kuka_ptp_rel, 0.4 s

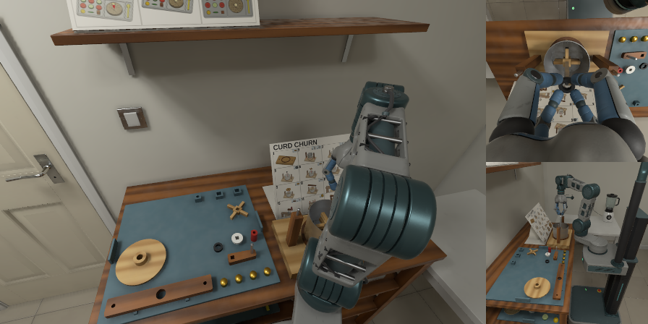R joints 32 5 -19 109 4 90 -84, 385 -234 271, 0 0 -100, 73 69 0, 27, tips 0 -24 157, 23 0 157, 0 22 157, -23 0 157. Torso joints 584. Base. Head -13 38. Camera 24 144 709, 77 -18 -62, -23 -97 0

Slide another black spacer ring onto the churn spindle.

PTP_REL {A1 0.04, A2 1.67, A3 -0.35, A4 2.73, A5 -5.56, A6 -2.39, A7 3.86}
GRIP(12.1)
